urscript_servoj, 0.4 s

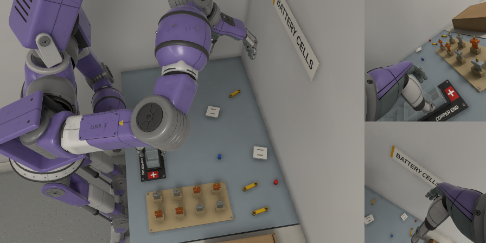R joints 127 24 -78 93 -103 96 -113, 504 -25 547, 1 0 -100, 100 0 1, 96, tips 15 -12 123, 21 106 124, 4 106 125, -13 107 122. L joints 23 19 -74 125 -23 -96 70, 248 -29 89, 1 -2 -100, -100 2 -1, 63, tips 15 -8 124, 24 -86 125, 6 -86 125, -10 -40 66. Torso joints 508. Base. Camera 309 -677 1179, 5 58 -82, 99 -14 -4
servoj([2.2132, 0.4199, -1.3676, 1.6261, -1.8064, 1.6741, -1.9717]) # right
rq_move(0) # right
set_thumb([0.015, -0.012, 0.123]) # right
set_index([0.021, 0.106, 0.124]) # right
set_middle([0.004, 0.106, 0.125]) # right
set_ring([-0.013, 0.107, 0.122]) # right
servoj([0.3987, 0.3307, -1.2962, 2.1730, -0.4002, -1.6835, 1.2286]) # left
rq_move(87) # left
set_thumb([0.015, -0.008, 0.124]) # left
set_index([0.024, -0.086, 0.125]) # left
set_middle([0.006, -0.086, 0.125]) # left
set_ring([-0.010, -0.040, 0.066]) # left
set_torso([0.508])
set_base([0.000, 0.000, 0.0000])

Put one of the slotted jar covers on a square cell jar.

servoj([2.2120, 0.4191, -1.3685, 1.6247, -1.8070, 1.6730, -1.9722]) # right
servoj([0.4860, 0.4577, -1.1760, 2.1959, -0.1978, -1.5667, 1.1320]) # left
rq_move(80) # left
set_thumb([0.015, -0.006, 0.124]) # left
set_index([0.024, -0.087, 0.125]) # left
set_middle([0.006, -0.088, 0.125]) # left
set_ring([-0.010, -0.041, 0.066]) # left
